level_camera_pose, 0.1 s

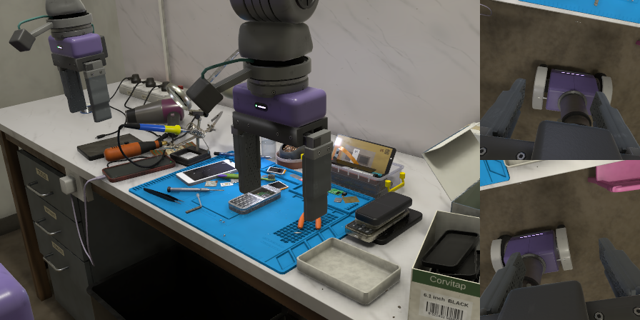R 32 259 534, 0 100 1, 67 0 -74, 91. L -266 235 843, 4 100 2, 66 -2 -75, 81. Camera 463, -2 37 93, 100 5 0
R508565384500600501567500426091 L434559461504600502566498425081

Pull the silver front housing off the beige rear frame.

R507568394502600502567500426070 L434561462517598507562494422070
